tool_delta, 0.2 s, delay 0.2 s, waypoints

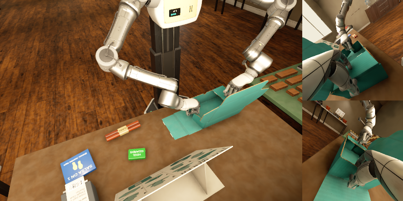R 182 762 660, 25 97 6, 94 -26 21, 0, tips 18 41 123, 20 57 124, 7 49 67, -11 47 60. L 400 714 736, -14 99 -8, 89 16 44, 18, tips 16 -26 122, 18 -74 116, 7 -47 77, -11 -43 68. Base. Camera 1595, -5 70 71, 100 8 0

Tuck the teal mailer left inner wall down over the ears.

R500502499500500500500t501509496i501492496m500500500r500499500 L500504508497501500503t499505501i499494506m500500503r500500503 B499501500
